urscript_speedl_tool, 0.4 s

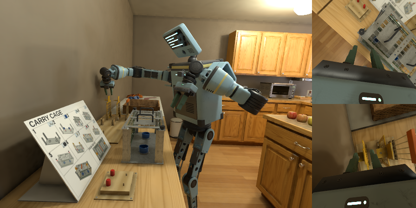R -406 186 1474, 0 87 50, 100 -1 1, 34. L 104 148 799, -43 86 -25, -52 -1 85, 40. Base. Camera 1270, 1 17 98, 100 -5 0

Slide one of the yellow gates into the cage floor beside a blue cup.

speedl(in_tool([-0.010, 0.000, 0.017, 0.02, -0.01, 0.01]), a=5) # right
rq_move(175) # right
speedl(in_tool([0.000, 0.000, 0.000, 0.00, 0.00, 0.00]), a=5) # left
rq_move(163) # left
set_base([0.000, 0.000, 0.000])
